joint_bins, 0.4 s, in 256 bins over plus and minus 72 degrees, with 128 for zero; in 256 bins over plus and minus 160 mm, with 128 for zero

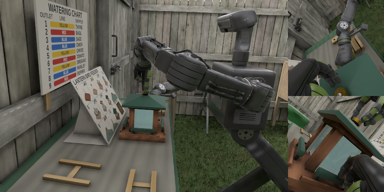R joints 38 67 -54 121 115 -23 -50, 408 -111 868, 23 53 -81, 33 75 58, 24, tips 16 20 107, 16 75 108, 6 43 74, -10 41 66, -21 39 60. L joints 109 30 -87 98 119 -65 -18, 418 -8 1040, 0 0 -100, -7 100 0, 36, tips 15 -21 124, 23 -72 125, 6 -73 125, -10 -40 66, -21 -39 59. Torso joints 329. Base. Camera 415 971 1271, 1 -97 -26, -100 -2 4

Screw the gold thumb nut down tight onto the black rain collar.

128 128 128 128 128 128 128 25 128 128 128 128 128 128 128 128 128 128 128 128 128 128 128 127 128 128 129 127 129 128 69 128 128 128 128 133 128 128 132 128 128 128 128 128 128 128 128 128 128 128
